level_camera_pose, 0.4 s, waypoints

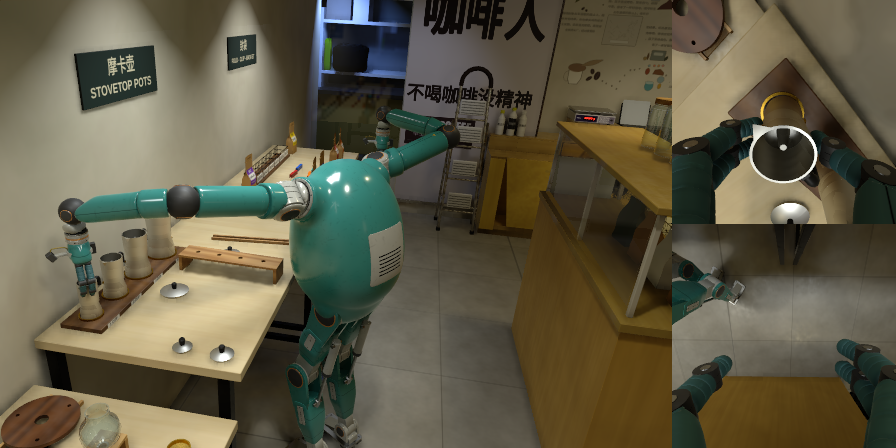R 226 626 2126, 1 100 -1, 11 0 99, 100, tips 0 -60 145, 12 58 146, -12 58 147. L -683 771 1271, 0 100 0, -59 0 81, 44, tips 0 32 145, 12 -28 145, -12 -32 146. Base. Camera 1734, 2 39 92, 100 -5 0
R556657782501600499511500599100t500500500i500500500m500500500 L329693568500600500441500581044t500500500i500500500m500500500 B500500500

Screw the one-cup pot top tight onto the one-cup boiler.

R556657781501600499511500599101t500499500 L329692568500600500442500581049t500503500i500497500m500497500
